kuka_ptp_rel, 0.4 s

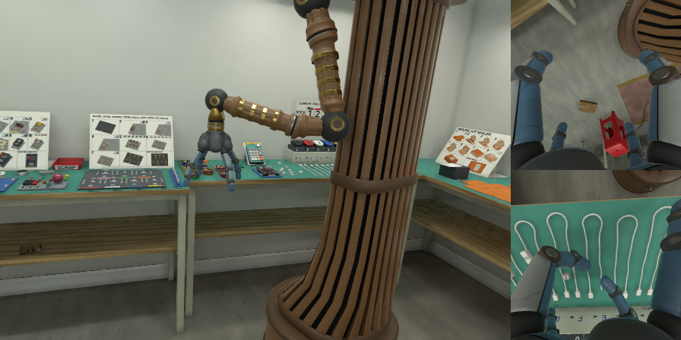R joints 50 0 -1 98 0 -98 -72, 373 -589 843, -1 0 -100, 93 38 -1, 31, tips 0 -25 163, 146 0 158, 0 25 163, -145 0 158. L joints 11 -25 41 123 17 -104 45, 199 537 915, 0 0 -100, 0 -100 0, 195, tips 0 110 179, 110 0 179, 0 -110 179, -110 0 179. Torso joints 580. Base. Camera -855 1211 1276, 75 -62 -25, -62 -78 7

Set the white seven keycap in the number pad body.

R: PTP_REL {A1 5.55, A2 9.57, A3 4.17, A4 -11.40, A5 -0.14, A6 1.90, A7 15.02}
R: GRIP(30.7)
